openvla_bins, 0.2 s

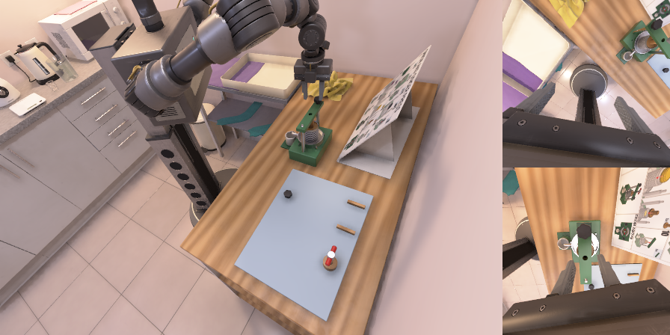R 213 -246 832, 20 62 75, 91 16 -37, 41. L 17 -523 894, 19 63 76, -7 78 -63, 110. Camera 766, -19 -62 -76

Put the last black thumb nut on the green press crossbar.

114 154 116 119 97 92 95 128 128 128 128 128 128 255
